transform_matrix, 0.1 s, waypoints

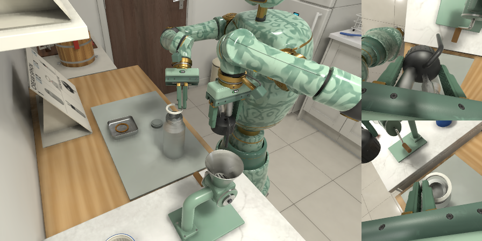R 448 225 233, 17 71 -68, 97 -24 -1, 5. L 364 368 270, -1 0 -100, 98 19 -1, 68. Base. Camera 632 846 694, -22 -74 -63, -97 26 3
right matrix: 0.167 0.972 0.167 0.448 0.662 -0.236 0.711 0.225 0.730 -0.008 -0.683 0.233; gripper: 0.005
left matrix: -0.194 0.981 -0.006 0.364 0.981 0.194 0.001 0.368 0.002 -0.005 -1.000 0.270; gripper: 0.068
base: 0.000 0.000 0.000

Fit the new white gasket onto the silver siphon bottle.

right matrix: 0.219 0.969 0.118 0.450 0.671 -0.237 0.702 0.225 0.708 -0.075 -0.702 0.221; gripper: 0.000
left matrix: -0.198 0.980 -0.007 0.364 0.980 0.198 0.002 0.368 0.003 -0.006 -1.000 0.271; gripper: 0.058
base: 0.000 0.001 -0.001
